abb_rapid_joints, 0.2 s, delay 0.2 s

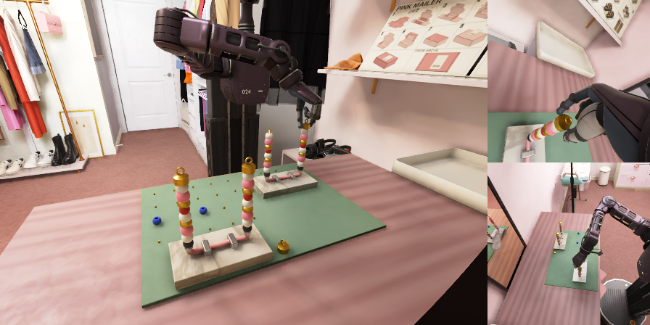R joints 109 36 -108 116 79 -46 37, 469 0 200, 1 0 -100, 65 76 0, 6, tips -1 25 105, 27 50 106, 6 38 63, -8 35 56, -17 33 50. Torso joints 660. Base. Camera 992 -435 370, -83 38 -41, 41 91 1
MoveAbsJ [108.9,36.1,-108.1,115.6,78.9,-45.8,37.2], vmax, fine, tool0;
g_MoveTo 6.4;
Set_thumb [-1.1,25.1,104.7];
Set_index [27.2,50.2,105.9];
Set_middle [5.5,38.0,62.8];
Set_ring [-7.9,35.1,55.7];
Set_little [-17.4,32.9,50.2];
Set_torso [659.7];
Set_base [0.0,0.0,0.0];

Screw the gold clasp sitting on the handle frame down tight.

MoveAbsJ [108.9,36.1,-108.1,115.6,78.8,-45.8,37.2], vmax, fine, tool0;
g_MoveTo 0.0;
Set_thumb [9.6,32.8,104.0];
Set_index [20.6,40.9,103.5];
Set_middle [5.5,37.5,62.2];
Set_little [-17.1,33.4,49.8];
Set_base [-0.1,0.0,0.0];
